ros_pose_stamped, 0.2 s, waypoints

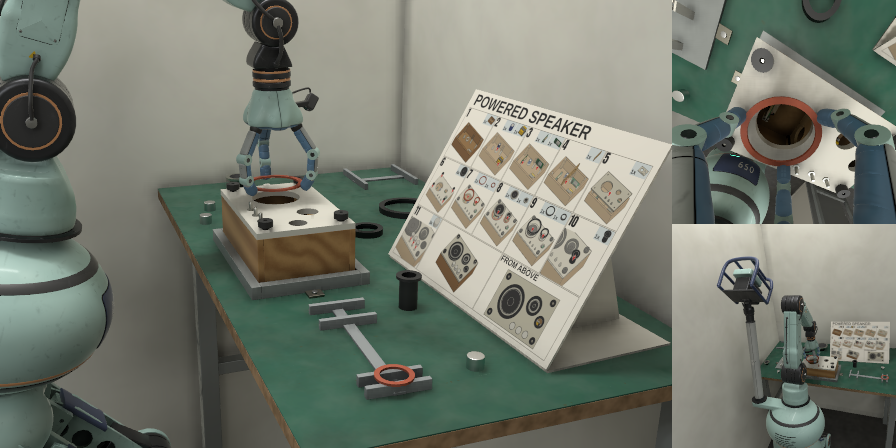R 319 -9 123, 1 -1 -100, -1 -100 0, 87, tips 0 -55 147, 43 24 147, -43 24 147. Base. Camera -30 -1246 481, 33 89 -32, 94 -34 0
pose: {position: {x: 0.3189, y: -0.0091, z: 0.1229}, orientation: {x: 1.000, y: -0.004, z: 0.003, w: 0.003}}
gripper: {position: 0.0870}
thumb: {thumb_x: 0.0000, thumb_y: -0.0551, thumb_z: 0.1467}
index: {index_x: 0.0434, index_y: 0.0244, index_z: 0.1467}
middle: {middle_x: -0.0432, middle_y: 0.0244, middle_z: 0.1465}
base: {forward: 0.0000, left: 0.0000, turn_left: 0.000}

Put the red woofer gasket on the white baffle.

pose: {position: {x: 0.3197, y: -0.0120, z: 0.1169}, orientation: {x: 1.000, y: 0.000, z: -0.001, w: -0.002}}
gripper: {position: 0.0724}
thumb: {thumb_x: 0.0000, thumb_y: -0.0447, thumb_z: 0.1458}
index: {index_x: 0.0314, index_y: 0.0174, index_z: 0.1447}
middle: {middle_x: -0.0320, middle_y: 0.0170, middle_z: 0.1454}
base: {forward: -0.0001, left: 0.0000, turn_left: 0.000}
